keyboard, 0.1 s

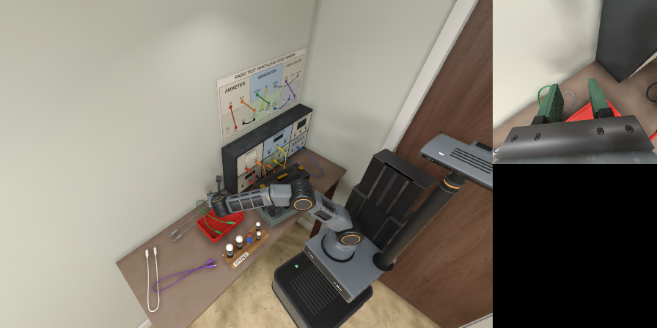R -142 925 772, -22 54 81, 96 -1 27, 42. Base. Camera 1039, 1 68 73, 100 -1 0

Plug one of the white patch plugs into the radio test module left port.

B 17 0 0.3
